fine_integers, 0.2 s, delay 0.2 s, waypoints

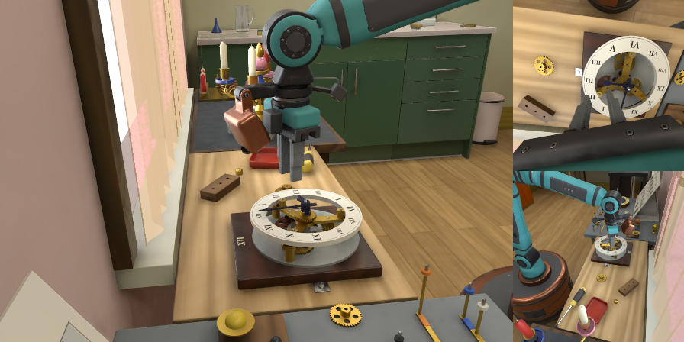R 673 215 122, 0 -1 -100, -65 76 -1, 28. Camera 548 897 417, 24 -89 -39, -97 -25 -3
67295,21535,12185,10888,-29446,125,2819

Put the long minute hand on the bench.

63965,26350,10685,5771,-30841,-86,2819
